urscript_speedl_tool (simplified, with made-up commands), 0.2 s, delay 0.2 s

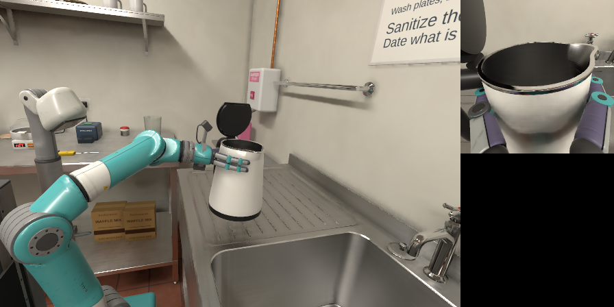R 30 208 615, 94 15 30, 30 0 -95, 106, tips 0 -67 120, 10 65 121, -10 67 120. Camera 436, 2 31 95, 100 -6 0

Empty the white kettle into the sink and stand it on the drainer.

speedl(in_tool([0.018, 0.133, 0.040, -0.06, 0.02, 0.01]), a=5)
rq_move(6)
set_thumb([0.000, 0.000, 0.000])
set_index([0.000, 0.000, 0.000])
set_middle([0.000, 0.000, 0.000])
